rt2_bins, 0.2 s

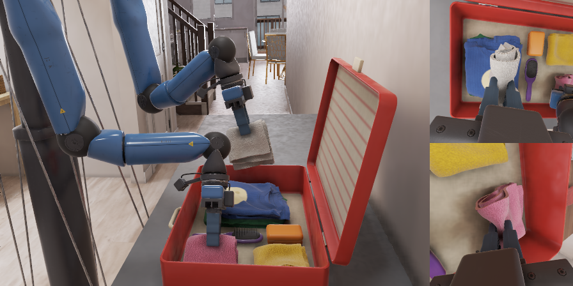R 444 -203 73, 7 -52 -85, 12 -84 53, 11. L 473 70 260, 28 -7 -96, 3 -100 8, 14. Base. Camera 659 -940 574, -25 91 -32, 97 25 -4

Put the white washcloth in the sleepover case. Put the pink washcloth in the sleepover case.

0 127 140 117 132 128 128 244 128 128 128 128 128 128 232 128 128 128
